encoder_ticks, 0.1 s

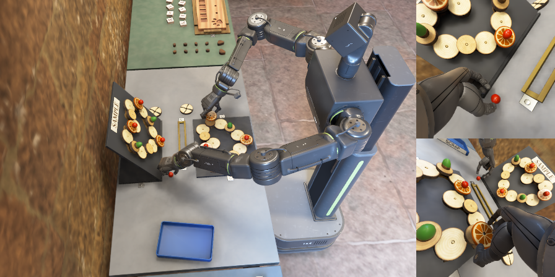R joints 79 55 -97 116 52 -49 44, 504 -148 69, 0 -1 -100, 86 50 0, 31, tips 13 10 91, 13 69 93, 5 38 53, -9 36 47, -18 35 43. L joints 88 20 -116 59 83 -32 30, 689 110 39, 0 0 -100, -94 33 0, 30, tips 13 -18 104, 20 -61 106, 5 -60 105, -9 -34 55, -18 -33 50. Torso joints 695. Base. Camera 598 868 1259, -5 -60 -80, -100 7 1
2947,2674,943,3363,2636,1493,2545,31,13,10,91,13,69,93,5,38,53,-9,36,47,-18,35,43,3046,2280,731,2721,2994,1686,2394,30,13,-18,104,20,-61,106,5,-60,105,-9,-34,55,-18,-33,50,695,0,0,2048

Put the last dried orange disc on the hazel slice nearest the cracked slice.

2934,2651,946,3348,2618,1494,2560,16,13,16,90,13,63,92,5,38,54,-9,36,48,-18,35,43,3046,2281,730,2722,2994,1686,2394,30,13,-18,104,20,-61,105,5,-60,105,-9,-34,55,-18,-32,49,695,0,0,2048
